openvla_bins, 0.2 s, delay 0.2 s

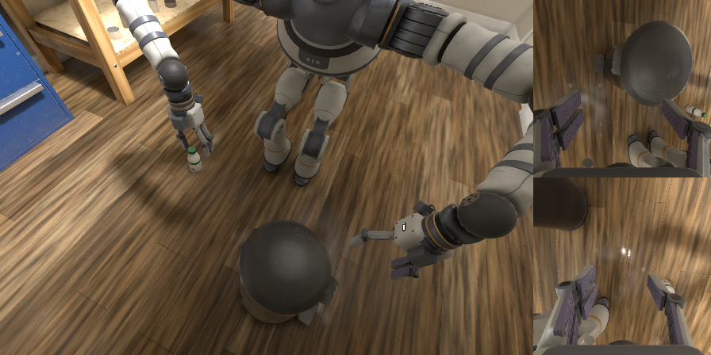R -217 -95 784, 4 66 75, -95 -22 24, 70. L 238 175 558, -41 51 76, -84 -54 -9, 104. Camera 1046, 9 -56 -83

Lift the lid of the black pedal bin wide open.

114 123 161 124 127 126 149 121 141 136 129 115 136 221
